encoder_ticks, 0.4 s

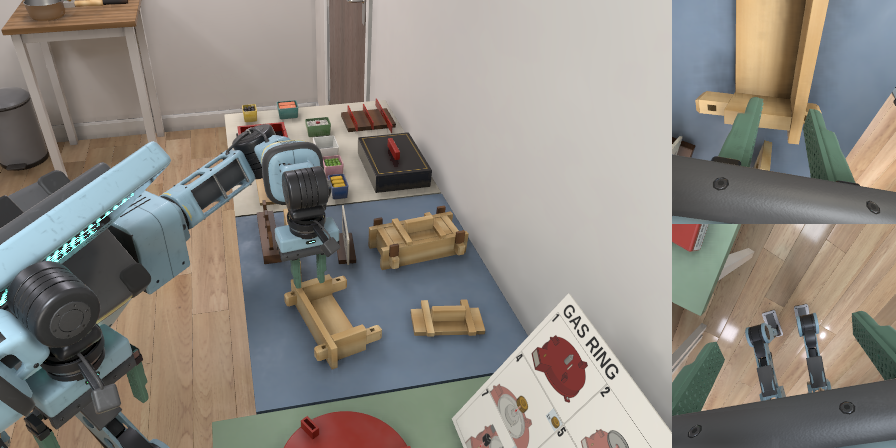R joints 160 23 -80 97 -56 106 -98, 427 -67 230, 0 0 -100, 0 -100 0, 110. L joints 38 97 22 124 109 -104 2, 375 421 90, 1 -1 -100, -59 -81 0, 36. Torso joints 227. Base. Camera 930 -270 878, -46 65 -60, 82 58 0
3866,2305,1136,3155,1405,3257,937,110,2485,3150,2295,3464,3285,869,2069,36,227,0,0,2048

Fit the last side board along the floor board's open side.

3866,2305,1136,3155,1405,3257,936,110,2513,3103,2295,3472,3264,812,2060,36,227,0,0,2048
